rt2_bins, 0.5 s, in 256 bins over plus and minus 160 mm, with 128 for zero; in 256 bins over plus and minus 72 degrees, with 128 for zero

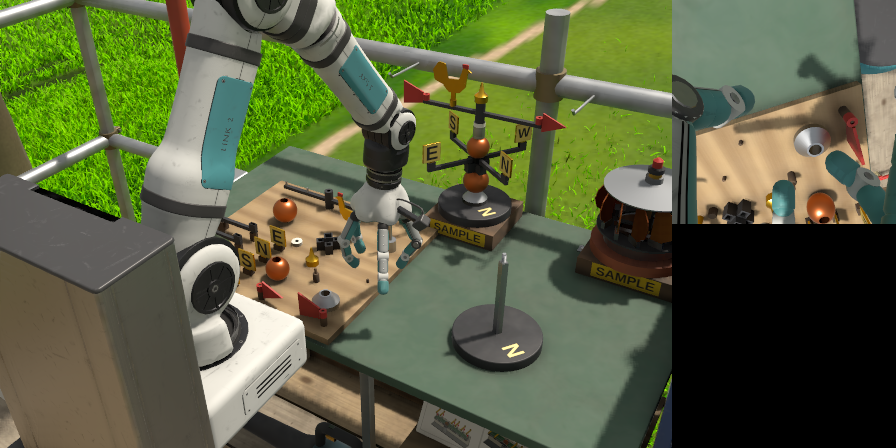R 480 -29 145, -9 6 -99, -31 95 9, 67, tips 0 -45 147, 111 -36 131, 24 32 147, -24 32 147, -110 -36 132. Base. Camera -421 -590 901, 68 49 -54, 56 -83 -5

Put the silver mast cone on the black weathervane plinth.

0 115 178 98 122 123 93 149 128 131 127 127 128 129 129 129 128 128 129 128 128 128 128 128 128 128
